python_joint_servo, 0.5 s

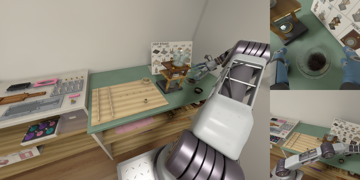R joints 60 63 46 37 88 -27, 793 -539 895, 42 49 -76, 76 -65 0, 126, tips 18 -83 142, 18 82 142, -18 82 142, -18 -83 142. Torso joints 336. Head -18 43. Camera 315 164 1313, 70 -23 -68, -31 -95 0
arm.servo_j([1.047, 1.105, 0.795, 0.653, 1.529, -0.471])
arm.gripper.move(0.126)
arm.move_thumb(0.018, -0.083, 0.142)
arm.move_index(0.018, 0.082, 0.142)
arm.move_middle(-0.018, 0.082, 0.142)
arm.move_ring(-0.018, -0.083, 0.142)
torso.move(0.336)
head.move(-0.317, 0.745)

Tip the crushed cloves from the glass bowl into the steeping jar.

arm.servo_j([1.048, 1.113, 0.820, 0.653, 1.504, -0.491])
arm.move_thumb(0.018, -0.083, 0.141)
arm.move_index(0.018, 0.083, 0.141)
arm.move_middle(-0.018, 0.083, 0.142)
arm.move_ring(-0.018, -0.083, 0.141)
head.move(-0.319, 0.744)
